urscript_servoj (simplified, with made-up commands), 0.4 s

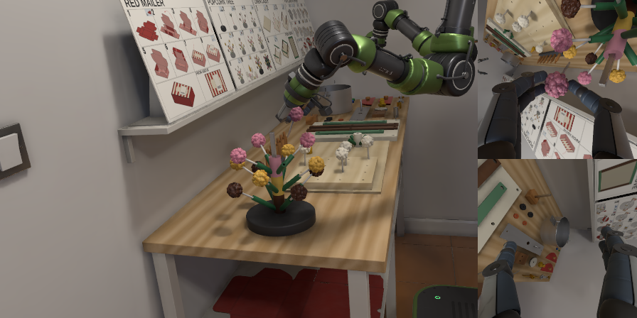R joints 37 -3 129 0 -107 0, 458 -506 308, 68 -52 -52, 41 -31 86, 126, tips 0 -75 146, 12 74 147, -12 74 147. L joints 49 10 106 36 -88 -148, 489 434 277, 37 -70 -61, 64 67 -38, 30, tips 0 24 145, 12 -23 146, -12 -24 147. Torso joints 799. Base. Camera 191 1496 507, 38 -88 -29, -92 -36 -12
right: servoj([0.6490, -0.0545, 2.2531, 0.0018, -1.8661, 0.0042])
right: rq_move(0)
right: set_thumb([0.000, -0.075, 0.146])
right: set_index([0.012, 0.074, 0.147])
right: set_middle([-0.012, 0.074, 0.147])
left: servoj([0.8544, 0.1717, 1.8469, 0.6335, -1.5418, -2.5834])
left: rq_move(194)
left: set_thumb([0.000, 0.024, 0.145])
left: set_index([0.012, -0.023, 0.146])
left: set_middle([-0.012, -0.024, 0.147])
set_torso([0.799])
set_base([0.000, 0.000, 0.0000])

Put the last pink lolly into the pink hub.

right: servoj([0.6477, -0.0543, 2.2527, 0.0003, -1.8660, 0.0056])
left: servoj([1.1249, 0.3613, 1.3803, 0.8938, -1.5408, -2.7333])
left: rq_move(224)
left: set_thumb([0.000, 0.013, 0.142])
left: set_index([0.012, -0.015, 0.144])
left: set_middle([-0.012, -0.014, 0.144])
